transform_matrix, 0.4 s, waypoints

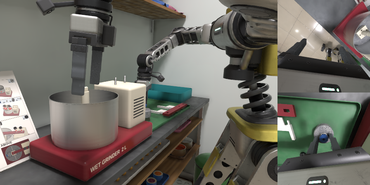R 369 -268 87, 0 0 -100, 14 99 0, 37. L 421 331 280, 10 1 -100, 10 -100 0, 110. Base. Camera 266 736 348, 13 -97 -20, -99 -13 3
right matrix: -0.991 0.137 -0.002 0.369 0.137 0.991 -0.003 -0.268 0.001 -0.003 -1.000 0.087; gripper: 0.037
left matrix: 0.991 0.097 0.097 0.421 0.096 -0.995 0.013 0.331 0.097 -0.003 -0.995 0.280; gripper: 0.110
base: 0.000 0.000 0.000

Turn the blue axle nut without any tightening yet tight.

right matrix: -0.962 -0.273 0.000 0.370 -0.273 0.962 -0.002 -0.268 0.000 -0.001 -1.000 0.088; gripper: 0.000
left matrix: 0.990 0.097 0.103 0.422 0.097 -0.995 0.008 0.330 0.103 0.002 -0.995 0.280
